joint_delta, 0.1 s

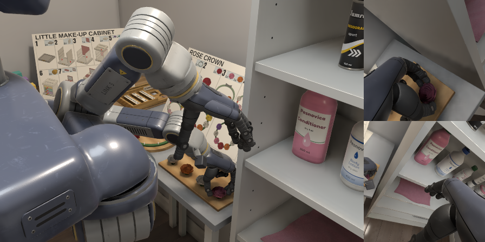R joints -62 97 23 127 -112 -111 -48, 300 -211 337, 0 0 -100, 91 -42 0, 96, tips 15 -12 123, 21 106 124, 4 106 125, -13 107 122, -28 104 102. L joints 9 66 -83 81 42 -64 40, 520 -90 36, 0 0 -100, -83 56 0, 36, tips 15 -19 125, 24 -70 126, 6 -71 125, -10 -40 66, -22 -39 59. Torso joints 521. Base. Camera -132 -530 678, 66 59 -48, 67 -75 0

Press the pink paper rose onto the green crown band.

Rt500500500 L500500500500500500500485t500499500i500503500m500501500r500500500l500500500 B500500500
